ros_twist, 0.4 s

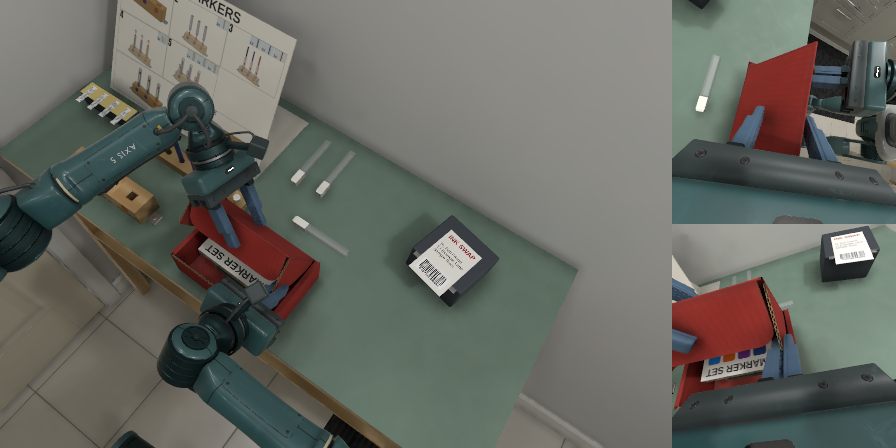R 538 -12 124, 80 -2 -60, -4 -100 -1, 2. L 579 82 166, -23 -57 -79, -96 2 27, 54. Base. Camera 336 -211 869, 42 23 -88, 57 -82 6

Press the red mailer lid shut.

right_twist: {linear: {x: 0.000, y: 0.000, z: 0.000}, angular: {x: 0.00, y: 0.00, z: 0.00}}
right_gripper: {position: 0.000}
left_twist: {linear: {x: 0.000, y: 0.000, z: 0.000}, angular: {x: 0.00, y: 0.01, z: -0.01}}
left_gripper: {position: 0.052}
cmd_vel: {linear: {x: 0.000, y: 0.000}, angular: {z: 0.000}}
